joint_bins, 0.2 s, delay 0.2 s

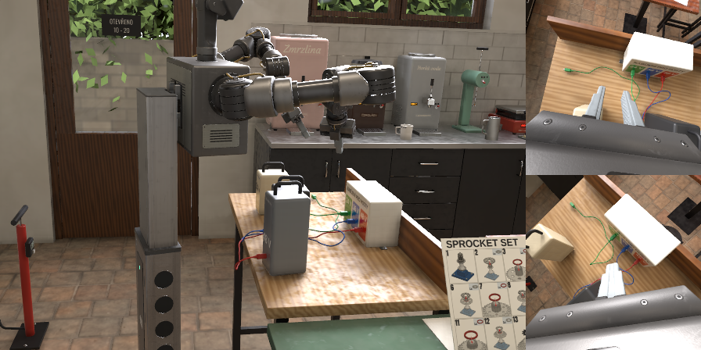R joints 101 32 -93 126 -67 -14 -43, 498 -102 340, 35 36 -87, 72 -69 1, 0. L joints 114 29 -112 135 -67 -24 -3, 498 166 340, 52 -14 -84, -27 -96 0, 30. Torso joints 916. Base. Camera -447 -1707 757, 37 89 -27, 93 -37 4

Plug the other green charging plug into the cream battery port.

128 130 128 130 128 127 128 0 95 136 128 113 154 84 98 69 129 128 128 128
